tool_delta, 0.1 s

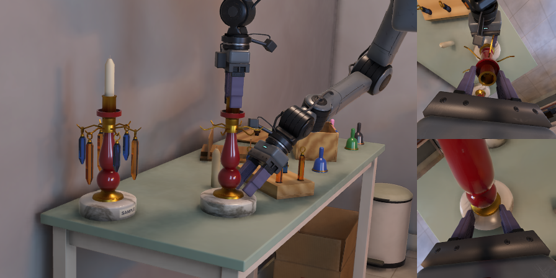R 105 463 1577, -62 73 -28, -41 0 91, 56. L 69 251 1563, 0 100 0, 18 0 -98, 47. Base. Camera 518, 1 22 98, 100 -4 0

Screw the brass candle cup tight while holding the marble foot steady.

R494500506500499500500 L500501500500500489500 B500500500
